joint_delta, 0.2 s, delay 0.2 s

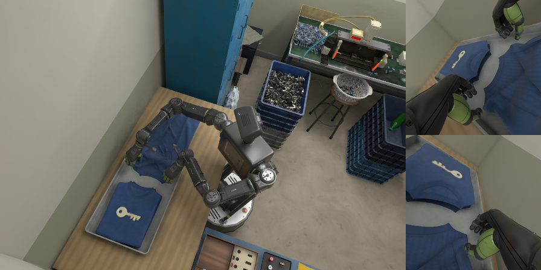R joints 69 62 -70 88 72 -55 13, 575 -351 879, 0 0 -100, 97 24 0, 32, tips 15 23 124, 21 70 125, 4 70 125, -13 71 121, -27 72 109. L joints 79 -10 -89 88 42 -100 99, 433 -155 882, 1 0 -100, -100 -8 -1, 32, tips 15 -23 124, 21 -70 125, 4 -70 125, -13 -71 122, -28 -73 110. Torso joints 369. Base. Camera 767 463 2490, -36 -41 -84, -84 54 9

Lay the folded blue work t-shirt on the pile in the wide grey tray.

R491500499498496510500501t500500500i500500500m500500500r500500500l500499500 L491492495484493500510499t500500500i500500500m500499500r500500500l500500500 B500500500
